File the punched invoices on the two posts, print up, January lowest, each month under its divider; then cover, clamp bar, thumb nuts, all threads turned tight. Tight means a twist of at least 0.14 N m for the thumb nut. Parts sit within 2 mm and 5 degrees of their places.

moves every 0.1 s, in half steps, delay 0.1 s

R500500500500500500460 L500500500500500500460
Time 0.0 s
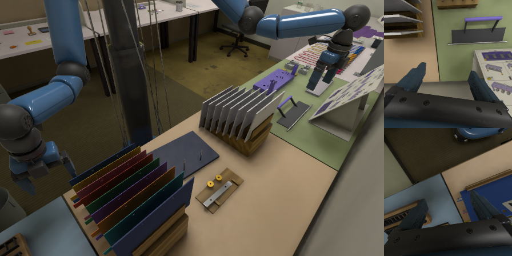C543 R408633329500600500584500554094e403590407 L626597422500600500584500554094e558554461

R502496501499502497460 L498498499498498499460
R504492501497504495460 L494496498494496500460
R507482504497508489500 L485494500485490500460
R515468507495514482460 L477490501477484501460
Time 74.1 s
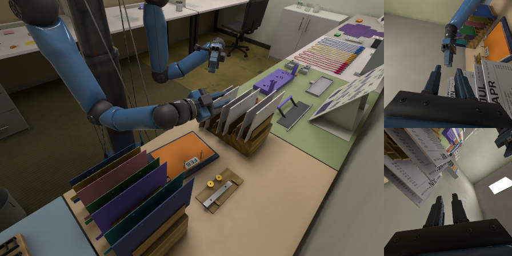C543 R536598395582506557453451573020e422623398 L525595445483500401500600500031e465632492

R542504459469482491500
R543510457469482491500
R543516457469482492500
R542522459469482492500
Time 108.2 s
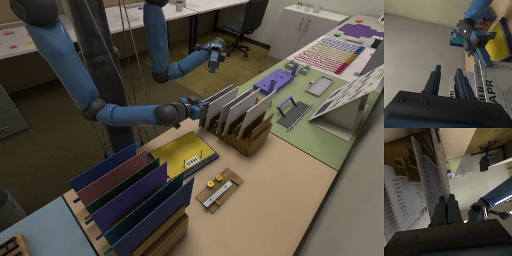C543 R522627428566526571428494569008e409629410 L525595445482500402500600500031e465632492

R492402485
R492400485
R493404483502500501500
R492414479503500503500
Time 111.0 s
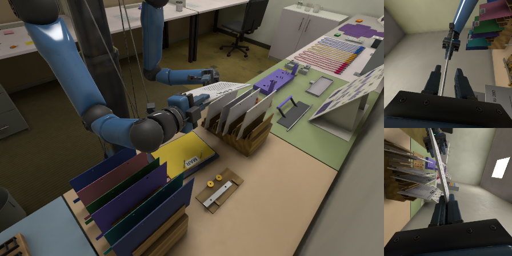C543 R515586376561509579479406527008e427615380 L517602419479467408518591463031e453631496

L484476436504498499500
L487480448
L491486468
L496494486
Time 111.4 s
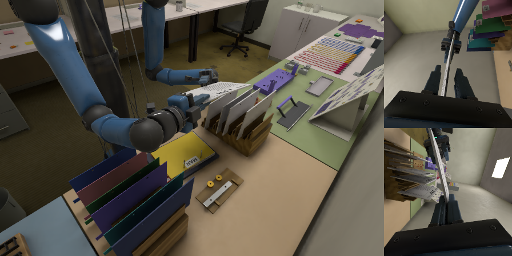C543 R515586376561509579479406527008e427615380 L514597407480469407519592465031e456631497

hold
hold
L500500500500500500468
hold
L500498500
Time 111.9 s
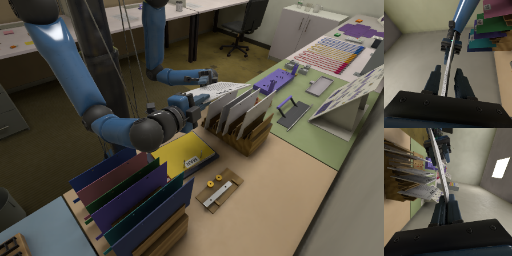C543 R515586376561509579479406527008e427615380 L514597405480469407519592465031e456631497

hold
hold
hold
R500500500500500500518
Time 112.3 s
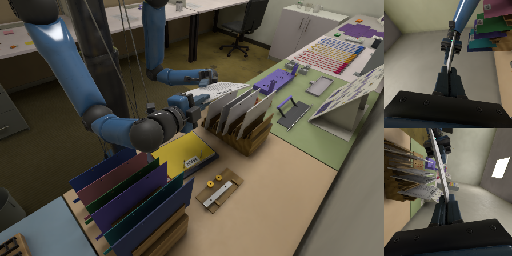C543 R515586376561509579479406527008e427615380 L514596405480469407519592465008e456631497

hold
hold
hold
hold
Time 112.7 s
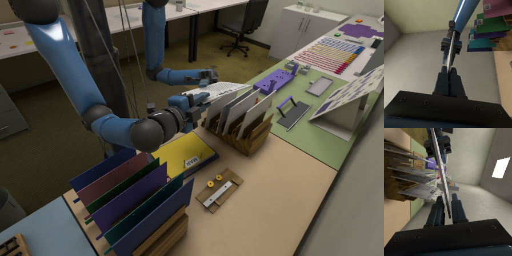C543 R515586376561509579479406527026e427615379 L514596405480469407519592466008e456631497

hold
R498498499
R492496487
R484492472
R476488451 L497500501
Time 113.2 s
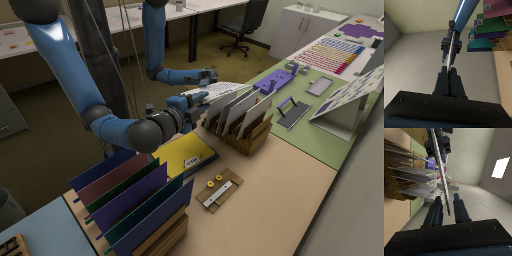C543 R514585374561509579479406527026e427614379 L514596405480469407519592465008e456631497

R469484438 L495502503502500501500
R476488455 L486508512505500504500
R489494482 L475516521511500505500
L464522522520498510500
